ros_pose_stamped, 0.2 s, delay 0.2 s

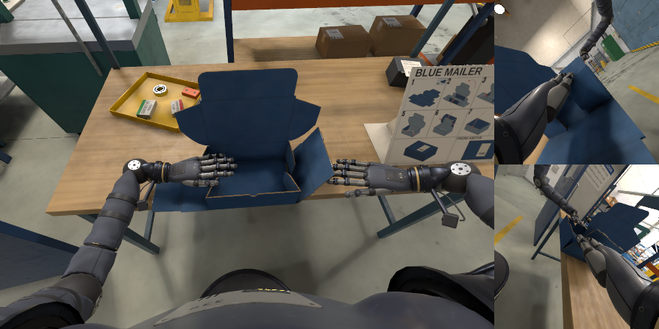R 352 -320 877, 13 38 -92, 28 87 40, 29, tips 56 104 74, 27 144 97, 4 153 102, -17 145 97, -40 123 85. L 438 67 834, -1 -67 -74, 4 74 -67, 28, tips 48 -105 75, 26 -143 97, 4 -153 102, -18 -145 97, -40 -122 85. Base. Head -5 57. Camera 119 -7 1428, 54 -5 -84, -9 -100 0
right_pose: {position: {x: 0.3525, y: -0.3201, z: 0.8767}, orientation: {x: 0.153, y: 0.967, z: 0.201, w: 0.034}}
right_gripper: {position: 0.0291}
right_thumb: {thumb_x: 0.0556, thumb_y: 0.1041, thumb_z: 0.0741}
right_index: {index_x: 0.0267, index_y: 0.1435, index_z: 0.0968}
right_middle: {middle_x: 0.0045, middle_y: 0.1530, middle_z: 0.1023}
right_ring: {ring_x: -0.0175, ring_y: 0.1448, ring_z: 0.0975}
right_little: {little_x: -0.0404, little_y: 0.1231, little_z: 0.0851}
left_pose: {position: {x: 0.4378, y: 0.0666, z: 0.8338}, orientation: {x: 0.019, y: 0.932, z: -0.361, w: 0.001}}
left_gripper: {position: 0.0277}
left_thumb: {thumb_x: 0.0477, thumb_y: -0.1055, thumb_z: 0.0750}
left_index: {index_x: 0.0264, index_y: -0.1430, index_z: 0.0971}
left_middle: {middle_x: 0.0043, middle_y: -0.1534, middle_z: 0.1016}
left_ring: {ring_x: -0.0179, ring_y: -0.1451, ring_z: 0.0970}
left_little: {little_x: -0.0401, little_y: -0.1224, little_z: 0.0851}
base: {forward: 0.0000, left: 0.0000, turn_left: 0.000}
head: {pan: -0.087, tilt: 0.997}

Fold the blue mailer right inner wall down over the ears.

right_pose: {position: {x: 0.3801, y: -0.2867, z: 0.9082}, orientation: {x: 0.053, y: 0.990, z: 0.132, w: 0.006}}
right_gripper: {position: 0.0297}
right_thumb: {thumb_x: 0.0558, thumb_y: 0.1044, thumb_z: 0.0742}
right_index: {index_x: 0.0270, index_y: 0.1433, index_z: 0.0966}
right_middle: {middle_x: 0.0043, middle_y: 0.1535, middle_z: 0.1016}
right_ring: {ring_x: -0.0175, ring_y: 0.1449, ring_z: 0.0974}
right_little: {little_x: -0.0404, little_y: 0.1230, little_z: 0.0843}
left_pose: {position: {x: 0.4369, y: 0.0666, z: 0.8263}, orientation: {x: 0.022, y: 0.933, z: -0.360, w: 0.006}}
left_gripper: {position: 0.0318}
left_thumb: {thumb_x: 0.0547, thumb_y: -0.1021, thumb_z: 0.0768}
left_index: {index_x: 0.0263, index_y: -0.1432, index_z: 0.0973}
left_middle: {middle_x: 0.0042, middle_y: -0.1532, middle_z: 0.1015}
left_ring: {ring_x: -0.0179, ring_y: -0.1452, ring_z: 0.0969}
left_little: {little_x: -0.0404, little_y: -0.1217, little_z: 0.0860}
